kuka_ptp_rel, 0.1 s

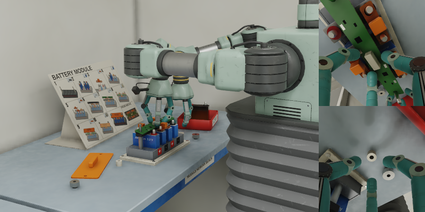R joints 93 32 -107 76 -110 90 -12, 589 -227 922, 0 1 -100, -88 -47 0, 40, tips 0 -28 146, 24 15 147, -25 14 147. L joints 90 3 -93 73 -127 104 46, 559 -44 971, 9 1 -100, 98 15 9, 39, tips 0 25 147, 26 -15 147, -23 -13 147. Torso joints 398. Base. Camera -409 1163 1392, 60 -76 -23, -79 -62 -2

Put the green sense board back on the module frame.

R: PTP_REL {A1 0.02, A2 0.05, A3 0.00, A4 0.11, A5 -0.02, A6 -0.01, A7 0.07}
R: GRIP(40.6)
L: PTP_REL {A1 0.62, A2 0.06, A3 0.12, A4 0.21, A5 0.31, A6 0.45, A7 -0.12}
L: GRIP(19.3)
L: SET_index({index_x -1.0, index_y 0.5, index_z -0.6})
L: SET_middle({middle_x 1.2, middle_y 0.6, middle_z -0.6})
